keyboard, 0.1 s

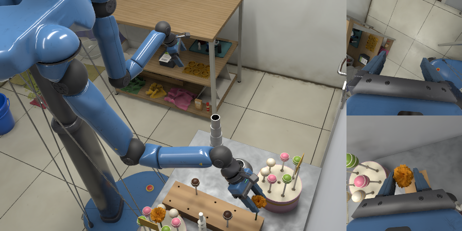R 167 1121 632, 52 78 -34, -54 0 -84, 48. L -82 1128 1507, 32 93 20, -17 27 -95, 94. Base. Camera 1290, -8 72 69, 99 11 0

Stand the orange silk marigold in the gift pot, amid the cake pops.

R> r12 x2
